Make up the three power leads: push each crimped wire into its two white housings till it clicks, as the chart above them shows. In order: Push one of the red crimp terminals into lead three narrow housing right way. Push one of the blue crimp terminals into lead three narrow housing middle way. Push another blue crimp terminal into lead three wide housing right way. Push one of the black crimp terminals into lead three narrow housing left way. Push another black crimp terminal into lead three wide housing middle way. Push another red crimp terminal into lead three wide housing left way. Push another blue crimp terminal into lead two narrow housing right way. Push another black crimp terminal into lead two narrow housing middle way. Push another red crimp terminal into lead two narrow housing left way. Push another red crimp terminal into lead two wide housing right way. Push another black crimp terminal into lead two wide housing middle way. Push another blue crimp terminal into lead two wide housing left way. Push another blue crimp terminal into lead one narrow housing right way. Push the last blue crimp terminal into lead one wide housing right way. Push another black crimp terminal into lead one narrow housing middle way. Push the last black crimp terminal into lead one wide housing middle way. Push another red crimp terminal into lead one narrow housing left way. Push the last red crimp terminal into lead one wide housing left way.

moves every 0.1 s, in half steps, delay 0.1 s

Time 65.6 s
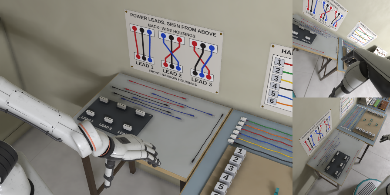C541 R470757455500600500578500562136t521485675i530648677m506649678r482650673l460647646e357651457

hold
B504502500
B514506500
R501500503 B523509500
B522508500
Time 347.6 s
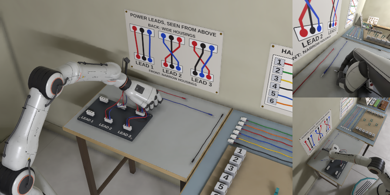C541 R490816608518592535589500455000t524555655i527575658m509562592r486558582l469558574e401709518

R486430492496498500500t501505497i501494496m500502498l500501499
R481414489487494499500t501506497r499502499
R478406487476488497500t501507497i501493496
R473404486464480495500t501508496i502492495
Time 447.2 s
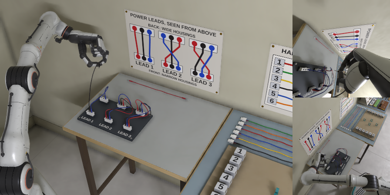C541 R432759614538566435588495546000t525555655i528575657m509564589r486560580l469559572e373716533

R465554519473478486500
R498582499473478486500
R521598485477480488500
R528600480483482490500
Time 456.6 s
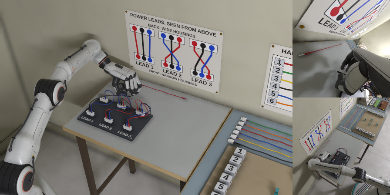C541 R463812617511593465597482481005t524548655i525587657m509562605r486557593l470555585e392740543

hold
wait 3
Rt500504500i500496500
hold
Rt500504500i500496500
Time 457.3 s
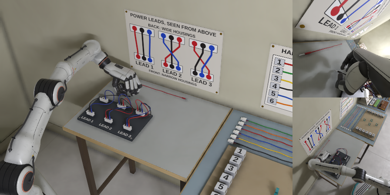C541 R463812617511593465597482481003t525550655i525585657m509562605r486557593l470555585e392740543

Rt500503500i501496500
Rt500503500i501496500
Rt500503500i501496500
Rt500503500i500496500
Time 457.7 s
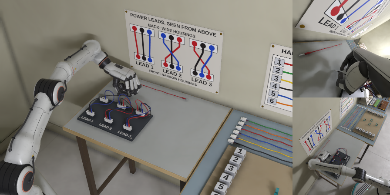C541 R463812617511593465597482481000t525554655i526581657m509562605r486557593l470555585e392740543

Rt500504500i500496500
Rt500504500i500496500
Rt500500499i500500499
Rt500502497i500497497m500500499r500500499l501500499
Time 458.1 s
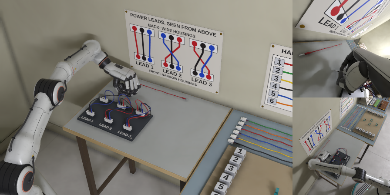C541 R463812617511593465597482481000t524556656i526578658m509562605r486557593l470555585e392740543

Rt501505496i501494496m500500495r500500496l501501496
Rt501508496i501492496
Rm500500495r500500496l501501496
Rm500500496r500500496l501501496
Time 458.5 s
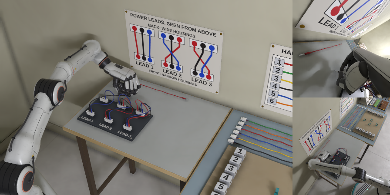C541 R463812617511593465597482481000t524556654i526577657m509562600r486557590l470556581e392740543

R499490495t502509496i502491495m500500496r500500496
R497476493m500500496r499501496l500501497
R492458493m500500496r499501496l500501497
R487442490m500500496r500501496l500501497
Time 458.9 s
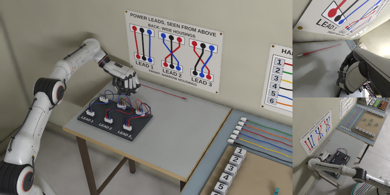C541 R462809617511593466597482481000t524556654i527577657m509562595r486558585l470557577e392738542

R480426486495496501500m500500496r500501496l500501497
R474412482484486500500
R463404480473476498500m500501497r499502498l500501498
R454400479465468496500
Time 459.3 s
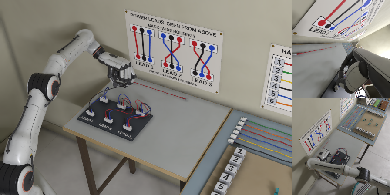C541 R458792614514590460598480490000t524556654i527577657m510562591r486559581l469559573e389730539

R449408481461466495500
R440418487458464496500m500501500r500502499
R432430497456462495500
R422440505456462495500
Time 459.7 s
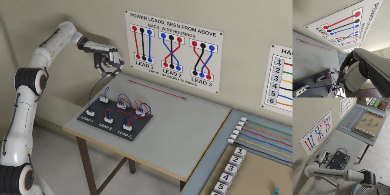C541 R447772610530575442595479522000t524556654i527577657m510564589r486561579l469559572e381719535

R419470510456462495500
R422510517456462495500
R446556517458464496500
R482594510460466497500
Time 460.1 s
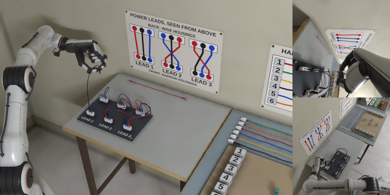C541 R431768613552553433583488554000t524556654i527577657m510564589r486561579l469559572e370716533

R507610500469472498500
R515602495482482499500
R514582492491490499500
R513564489
